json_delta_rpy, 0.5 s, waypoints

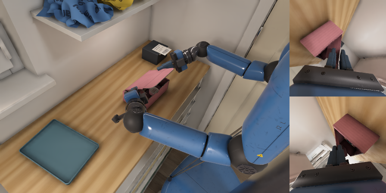R 517 -9 109, 42 83 -38, -56 -9 -82, 4. L 484 182 110, 67 -64 -38, 56 10 82, 16. Base. Camera 93 560 674, 45 -51 -73, -70 -71 6

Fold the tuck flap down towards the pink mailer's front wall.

{"right": {"position": {"x": 0.2, "y": 0.3, "z": -2.4}, "rotation": {"roll": -0.1, "pitch": 0.4, "yaw": 0.5}, "grip": 0.00}, "left": {"position": {"x": -14.3, "y": -19.0, "z": 80.0}, "rotation": {"roll": 10.1, "pitch": 14.9, "yaw": 9.7}, "grip": 0.63}, "base": {"forward": -0.1, "left": 0.0, "turn_left": 0.0}}
